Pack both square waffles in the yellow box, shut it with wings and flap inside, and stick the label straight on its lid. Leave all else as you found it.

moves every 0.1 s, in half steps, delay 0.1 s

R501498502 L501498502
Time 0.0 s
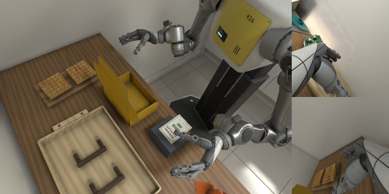C556 R491654420424523439441515579104t509490633i525612635m507613635r489613631e585693483 L536643291401502514514498599104t509510633i525388635m506387635r489387631e661687329

R501494502 L501494502
R501484502e500484500 L501482502e500484500
R501470502e501468502 L501468502e501468502
R504456502e500458500 L504456502e500458500
R504446502e494460494 L504448502e496458493
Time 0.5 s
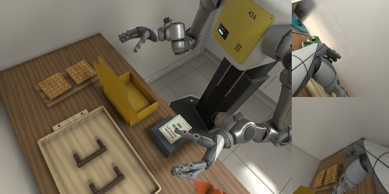C556 R491648420424523439441515579104t509490633i525612635m507613635r489613631e584688483 L536636291401502514514498599104t509510633i525388635m506387635r489387631e661682329

R501446502e493460492 L501446502e495458491
R500456500e498460497 L500454500e498458497
R501460502e501458502 L501458502e501458502
R502456503e500458500 L502456503e501458502
R502456503e501458502 L502458503e501458502
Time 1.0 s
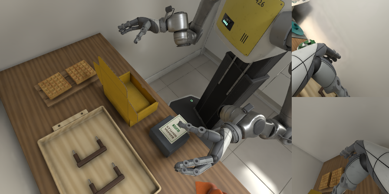C556 R491635420424523439441515579104t509490633i525612635m507613635r489613631e584676482 L536624291401502514514498599104t509510633i525388635m506387635r489387631e660670328

R501456502e500458500 L501456502e500458500
R501458502e500458500 L503458501e500458500
R501458502e500458500 L503458501e501460502
R503466501e504458507 L501466502e502460508
R503480501e508466509 L501478502e503468510
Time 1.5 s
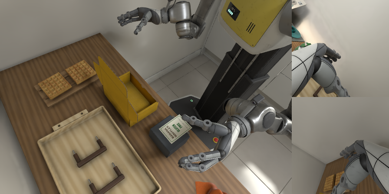C556 R491625420424523439441515579104t509490633i525612635m507613635r489613631e584665483 L536613291401502514514498599104t509510633i525388635m506387635r489387631e660659328

hold
hold
R501498502
L501496502
hold
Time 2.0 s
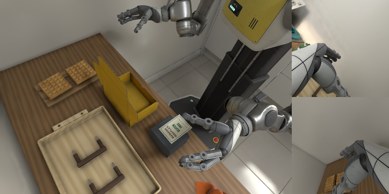C556 R491624420424523439441515579104t509490633i525612635m507613635r489613631e585663483 L536613291401502514514498599104t509510633i525388635m506387635r489387631e661657329

Rt500499500i500502500
Rt499493498i500510496m500505498r500502499
Rt498483492i500519489m500514492r500510494
Rt497476486i500525482m500521485r500516489
Rt498478484i500521481m500521483r500524482
Rm500513488r500521482
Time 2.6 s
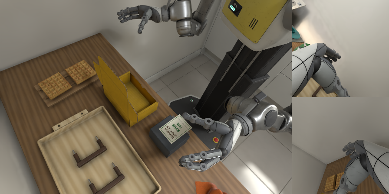C556 R491624420424523439441515579104t506467620i525637619m507633622r489629621e585663483 L536613291401502514514498599104t509510633i525388635m506387635r489387631e661657329

Ri500506493m500510490
Rt500498498
Rm500504497
R498500501505500501500t500504503i500496504m500496505r500497504 L503502505497504499500t500497501i500503501m500503500r500503500
R492504498517498502500t501507506i500492508m500491509r500493507 L506508510494514494500t501494501i500507501m500507500r500507500
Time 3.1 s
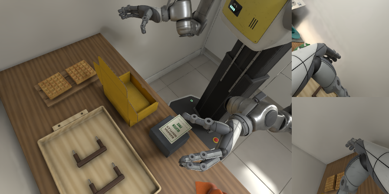C556 R490624420424524439441514579104t506462615i525642612m507642613r489642609e584663483 L536613291401503515515499599104t509510633i525388635m506388635r489387631e662657329

R480508493532496503500t501510510i500489510m500488511r500490510 L513518518491522489500t501491500i500510500m500510500r500510500
R467510487546492504500t501512509i500489510m500488510r500489509e436492516 L519528526488528486500t502490500i500510500m500511500r500510500
R456514484555488503500t501511506i500489509m500489509r500489509e415486521 L523534533486532483500t502491499i500509499m500511500r500510500
R447516480559484503500t501511504i500489508m500489508r500489508e406480522 L526536538486530480500t502491500i500509500m500511500r500511500
R439518478561482502500i500493505m500494504r500489508e401472520 L526538541485528478500t502490500i500510500m500511500r500511500
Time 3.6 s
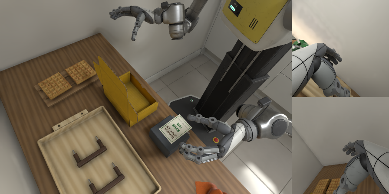C556 R481629416428546448434479572104t507478627i525625627m507624629r489626623e567660488 L541621299409519537539506592074t511495634i525404635m506404635r489403631e679643313

R431518477562478499500i500493504m500494503r500495503e396464520 L526540541485526478500t502489500i500511500m500511500r500511500
R428518475561476497500i500495503m500496502r500495503e399458521 L524540542486522476500t502489500i500511500m500511500r500511500
R427520473558472497500t500502501e399450521 L521540541486520476500t502489500i500511500m500511500r500511500
R427522473556470493500t499501500i500494502m500497501e401444520 L518542540485520474500t502490501i500505500m500505500r500505500
R424526472554466490500i500499500m500499500r500500501e404438518 L513546539485518470500t500498500i500505500m500505500r500505500
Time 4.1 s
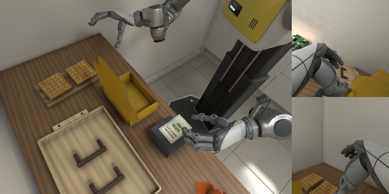C556 R461636409440572466420450534104t508484630i525617632m507617633r489618629e540648493 L547634310425543550558506581042t514479634i525420636m506421635r489420631e686626299

R426530471553464488500t500501500m500501500e410432515 L507548535484514468500t500498500i500503500r500503500
R428534472552462486500m500501500e414430510 L496548530481512467500t500499500m500501500
R432538474548460484500i500501500r500499500e418428506 L489542520482510469500t501487498i500507499m500503499
R438542476546458480500 L487532510486506476500t500499500i500501500m500501500
R443548477544456480500 L491518505491504484500t500501500
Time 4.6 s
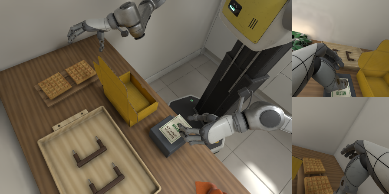C556 R442647402460591488411458481104t508485630i525618632m507618633r489618629e517630495 L547647317444568548566501575029t515471633i525426635m506424635r489423631e675619283

R452554481540454477500 L498506504t499505501
R461558485536454475500 Lm500499500
R471562486533456474500 L501496502499500498500
R481560490529462474500
R492550493520470479500 L501498502
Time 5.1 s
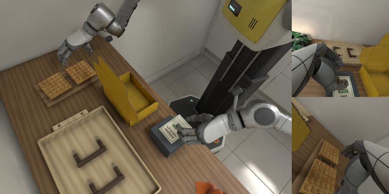C556 R433664399482598510422492438104t508485630i525617632m507618633r489618629e503614489 L546648317447571547567500575036t514476634i525424635m506423635r489423631e672618281

R500534496511480487500
R502514499503490494500
hold
hold
hold
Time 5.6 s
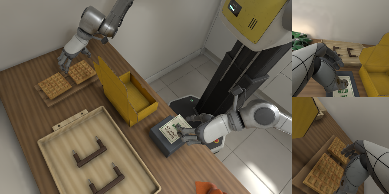C556 R432669399487598514428500430104t508485630i525617632m507618633r489618629e501611487 L546648317447571547567500575036t514476634i525424635m506423635r489423631e672618281

hold
R503498501
R504498502
R504498502 L502498503
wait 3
R503522501e500504493
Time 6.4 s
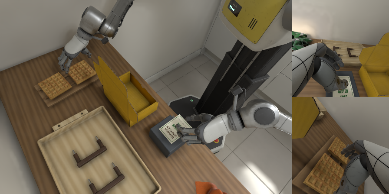C556 R433669399487598513428500431104t508485630i525617632m507618633r489618629e501612487 L546648317447571547567500575036t514476634i525424635m506423635r489423631e672618281

R503544501
R501552502
R502550503500502500500
R504544502
R503532501
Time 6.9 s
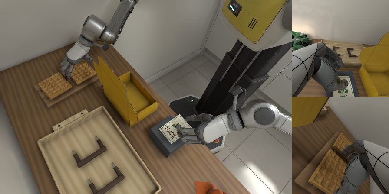C556 R433680399488598514428501431104t508485630i525617632m507618633r489618629e503617484 L546648317447571547567500575036t514476634i525424635m506423635r489423631e672618281

R501518502
hold
hold
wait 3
R502496503
hold
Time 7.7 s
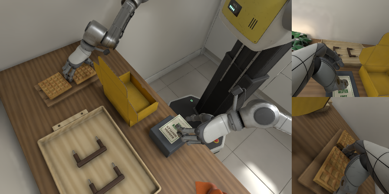C556 R433684399487598514428500431104t508485630i525617632m507618633r489618629e504618483 L546648317447571547567500575036t514476634i525424635m506423635r489423631e672618281

hold
hold
Rt500503502i500496502m500496502r500496502
R501498502t501506503i500493503m500493502r500493502
Rt501509503i500490503m500490502r500490502
Rt500501500i500501500m500489501r500489501
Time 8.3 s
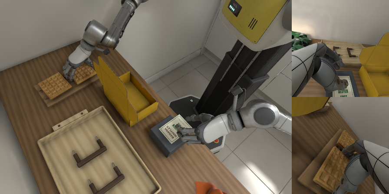C556 R433683399487598514428500431104t508487632i525614634m506612635r489611631e504618483 L546648317447571547567500575036t514476634i525424635m506423635r489423631e672618281

Rt500503501i500501500m500502500r500499500
Rt500508503i500499501
Rt500515504i500494502m500504500r500503500
Rt500514503i500493502m500499500r500499501
Rt500514503i499492502m500496501r500496501 L501498502
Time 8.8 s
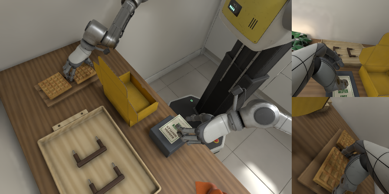C556 R433683399487598514427500431104t509490633i525614634m507613635r489612631e504618484 L546648317447571547567500575036t514476634i525424635m506423635r489423631e672618281

Rt500511503
Rt499510502
Rt499511502
Rt499511502m500499500
R501486502t499509502i500496502r500497501
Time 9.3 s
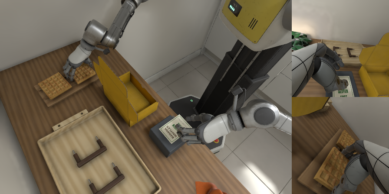C556 R433683399487598514428500431102t509493634i524611635m506610636r489609631e504618483 L546648317447571547567500575036t514476634i525424635m506423635r489423631e672618281

R501462502t498508502r500496501
R501432502t499511502i500491502m500495500
R500406504t499512502r500498500
R498394508500498500500t498512502i500492502e475442521
R494394517500496500500t498511501i500495501r500498500e475436524
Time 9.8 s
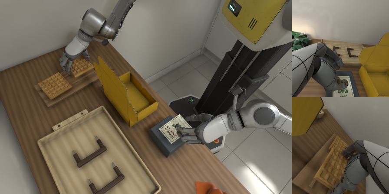C556 R432665400487598514428500431098t509494634i525609636m507608635r489608632e500609488 L546648317447571547567500575036t514476634i525424635m506423635r489423631e672618281

R502416524500488500500t498510501r500497500
R524456525502474499500t497509501
R543488526502466499500t497508501r500497500
R549502525499462498500t497510501i500494501m500496500r500496500
R551504521499460498500t497509501i500495501
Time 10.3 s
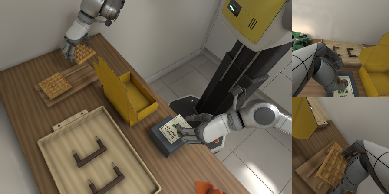C556 R439655405484598511446500416094t510496634i525607636m507607635r489606631e501600500 L546648317447571547567500574036t514476634i525424635m506423635r489423631e672618281

R552506518499460498500t496510501
R552508518499462498500t496510501r500496501
R552510518499462498500t496510501i500496501
R554508513500460500500t496510501m500497501
R553506508500460500500t495509500r500497500
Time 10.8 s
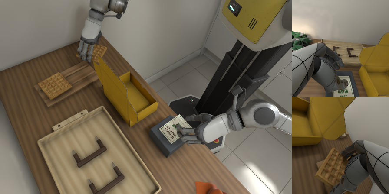C556 R453657409481598504480500402092t510497634i525606636m507605635r489604632e504594510 L546648317447571547567500575036t514476634i525424635m506423635r489423631e672618281

R556506500501462497500t495509500r500498500
R559508489501462497500t495509500
R561508474499460498500t495509500i500496500m500497500r500497500
R565506456500460500500t495509500
R568506438500462500500t495510500
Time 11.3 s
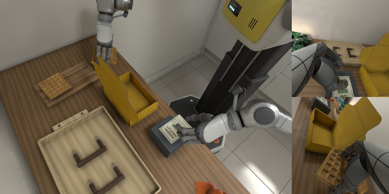C556 R468660404481598497516500401090t510498634i525604636m507604636r489604632e502590509 L546648317447571547567500575036t514476634i525424635m506423635r489423631e672618281

R568506422501464497500t495511500i500496500m500496500r500497500e470508439
R567504413501466497500t495511500
R565502409500468500500t495511500i500495500m500495500r500496500
R567504408500468500500t495511501
R566504411500468500500t495511501
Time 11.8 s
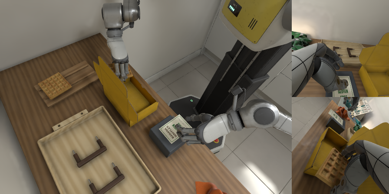C556 R485662381483598492546501411088t510498633i525603635m507603636r489603631e495595490 L546648317447571547567500575036t514476634i525424635m506423635r489423631e672618281

R561502418497470499500t495511501m500497500r500496500
R552502431497474499500t495511500
R536502454500482500500t495511500
R519498480t495511500r501496501
Rt494511501
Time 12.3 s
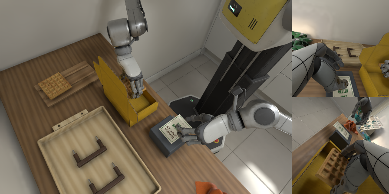C556 R497663364485598489562501422087t510499634i525603635m507603636r489602631e492598474 L546648317447571547567500575036t514476634i525424635m506423635r489423631e672618281

Rt494511501i501497501
Rt494511501r500497500
Rt494511500
R500502500t494510500
R501526502t494510500
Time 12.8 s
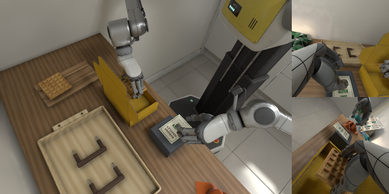C556 R497663365485598489562500421087t510499634i526603636m507603636r489602631e492598474 L546648317447571547567500575036t514476634i525424635m506423635r489423631e672618281

R502552503t494510500
R500564504t494510500
R500566504t494510500
R502560503t495511500i500496500m500496500
R501550502t495511500
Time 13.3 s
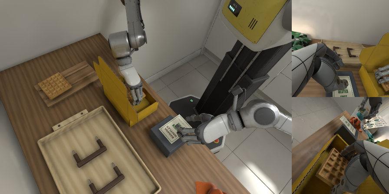C556 R497679365485598489562500421087t510499634i526602636m507603636r489602631e496607473 L546648317447571547567500575036t514476634i525424635m506423635r489423631e672618281

R501540502t495511500
R502530503t495512500r500496500
R502516503t495511500
Rt495511500
Rt495511500
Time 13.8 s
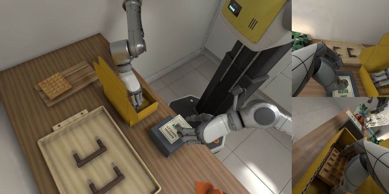C556 R497686365485598489562500421086t510500633i526602635m507602635r489602631e497611471 L546648317447571547567500575036t514476634i525424635m506423635r489423631e672618281

Rt495511501
Rt496509500i500498500m500497500
Rt499503500i500499500m500499500r500499500
R501496502t500499500i500501500m500501500r500501500e495492496
R501494502
Rt500499500i500501500m500501500r500501500
R502496503i500501500m500501500r500501500
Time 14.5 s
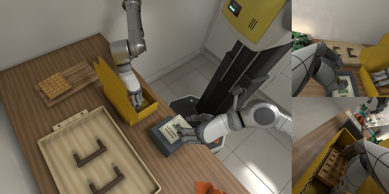C556 R497686365485598489562500421090t510497633i526603635m507603635r489603631e497609471 L546648317447571547567500575036t514476634i525424635m506423635r489423631e672618281

R502490503t500498500i500503500m500503500r500503500
R502468503t499494500i500506500m500508500r500506500
R502442503t499491499i499506500m500510499r500510500
R506416506t499490497i499509497m499511497r500511498
R503400510t499492495i499510495m499510495r499511496
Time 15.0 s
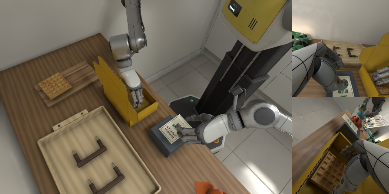C556 R497674365485598488562500421104t508488632i525612635m507614634r489614631e494604474 L546648317447571547567500575036t514476634i525424635m506423635r489423631e672618281

R487410533500508500500t499490495i500512494m500510494r499509494
R466428557499518498500t499490495i500512493m500510493r500511493
R450460577501526497500m500506496
R440486588502530499500r500505497
R435500591500532500500
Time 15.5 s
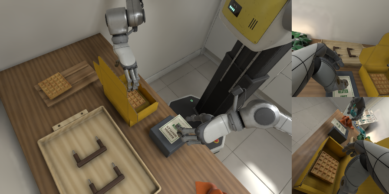C556 R487659380483598491547500412104t507476626i525626626m506626627r489627623e495594491 L546648317447571547567500574036t514476634i525424635m506423635r489423631e672618281

R435500591500532500500
R435500591500532500500e524474569
R433500587500532500500e523474560
R426498575501534502500
R419496560501536502500
